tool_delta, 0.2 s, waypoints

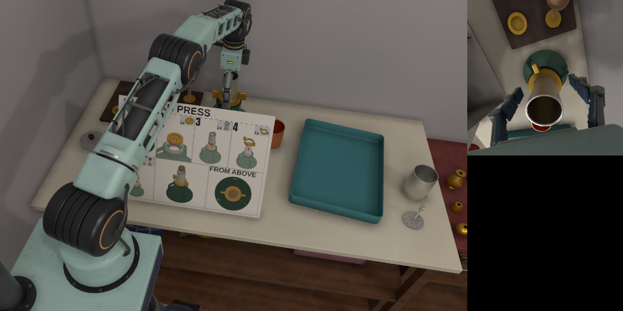R 40 830 1013, -1 100 -1, 17 1 99, 110. Base. Camera 964, 5 75 67, 100 -6 0

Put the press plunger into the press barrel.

R500500487499500499500
